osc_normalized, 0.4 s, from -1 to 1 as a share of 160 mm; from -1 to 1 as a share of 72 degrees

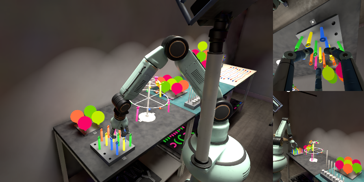R 354 331 936, 26 -12 -96, 80 59 14, 57, tips 0 -25 147, 21 13 147, -51 30 147. Base. Camera -279 831 1579, 64 -64 -42, -69 -72 4

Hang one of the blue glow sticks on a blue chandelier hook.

[-0.051, 0.096, -0.279, 0.001, -0.004, 0.038, 0.20, 0.000, 0.000, 0.000, 0.000, 0.000, 0.000, 0.000, 0.000, 0.000, 0.000, 0.000, 0.000]
